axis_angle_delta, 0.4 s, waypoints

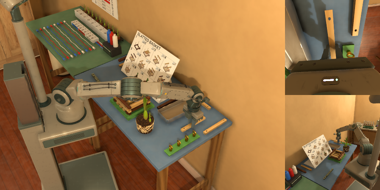R 679 -238 33, 1 0 -100, 27 -96 0, 17. Base. Camera 55 -1263 1298, 24 71 -66, 94 -33 -2

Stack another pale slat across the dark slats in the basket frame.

position: -3.8 5.0 7.8; rotation: 0.14 0.97 0.21 0.4; gripper: 0.0
base: 0.0 0.0 0.0
